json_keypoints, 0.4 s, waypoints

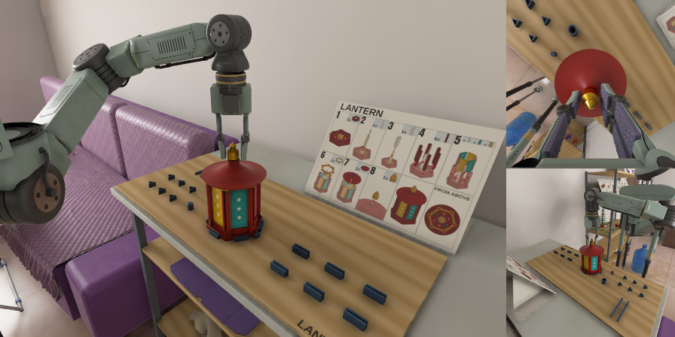R 608 -152 218, 0 0 -100, 67 -74 0, 34. Base. Camera 147 -607 480, 69 59 -43, 65 -76 0
{"arm": {"points": [607.7, -151.6, 337.7, 589.6, -131.9, 217.7, 625.7, -171.9, 217.8]}, "base": [0.0, 0.0, 0.000]}

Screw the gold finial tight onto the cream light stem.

{"arm": {"points": [607.8, -151.4, 338.2, 583.0, -140.7, 218.2, 632.3, -162.4, 218.2]}, "base": [0.1, 0.0, 0.000]}
